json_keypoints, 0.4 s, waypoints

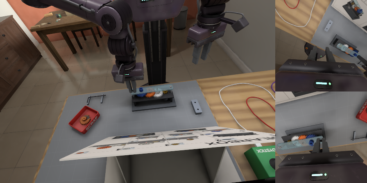R 455 -118 112, 0 0 -100, -2 -100 0, 7. L 409 145 207, 0 -1 -100, 49 -87 1, 30. Base. Camera 831 -26 523, -66 -13 -74, -4 99 -14
{"right": {"points": [455.3, -117.8, 232.3, 455.0, -104.4, 112.3, 454.5, -131.4, 112.3]}, "left": {"points": [408.5, 145.9, 326.6, 420.8, 123.3, 206.7, 396.6, 167.0, 206.4]}, "base": [0.0, 0.0, 0.000]}

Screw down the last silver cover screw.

{"right": {"points": [455.6, -117.9, 232.6, 455.3, -97.0, 112.6, 454.5, -139.0, 112.7]}, "left": {"points": [408.5, 145.9, 326.6, 420.8, 123.4, 206.7, 396.5, 167.1, 206.4]}, "base": [-0.2, 0.2, 0.000]}
